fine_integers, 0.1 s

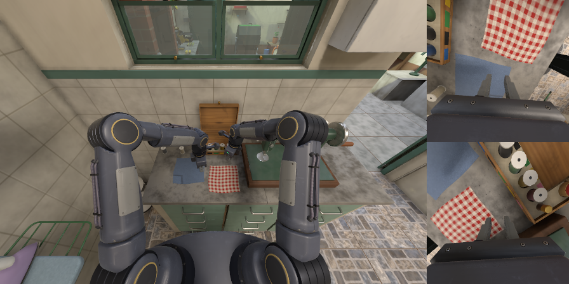R 561 -116 72, 8 12 -99, 83 -56 0, 28. L 487 47 86, -1 1 -100, -98 -17 1, 28. Base. Camera 54 -3 740, 69 -3 -73, -4 -100 0
56137,-11628,7155,-27080,-14489,-1969,2829,48672,4701,8646,24067,-20172,-156,2837,0,0,0

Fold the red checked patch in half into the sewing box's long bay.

53265,-12441,6880,-26006,-16581,-1377,2828,47833,2857,7815,23390,-20928,21,2837,2,6,-3
